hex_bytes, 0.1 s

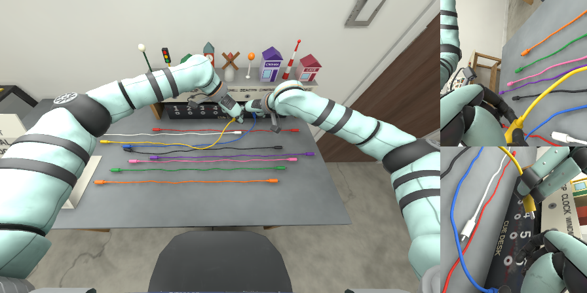R 130 422 430, 21 89 41, -90 0 44, 23, tips 14 15 91, 14 64 91, 5 36 62. L 57 395 377, 25 92 31, -77 -1 64, 2, tips 15 -28 90, 16 -47 92, 5 -38 52. Base. Head 0 46. Camera 500, 0 84 55, 100 0 0

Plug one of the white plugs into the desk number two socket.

84981F7E089680F923B808008008008008008008008008008739417FD7738196C2FFF8017E87F38078137ED800800800800800800800800
